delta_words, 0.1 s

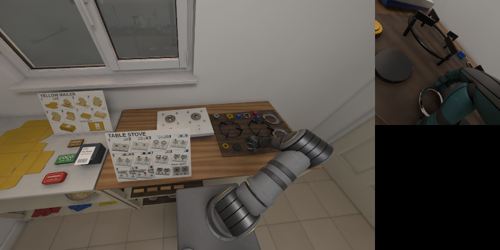R 423 732 457, -1 100 2, -10 -2 99, 66, tips 13 0 105, 20 78 105, 5 78 105. Base. Head -6 49. Camera 754, 0 75 66, 100 0 0

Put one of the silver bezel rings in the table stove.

R down 1 close 4t500502500i500497500m500496500 B500500500
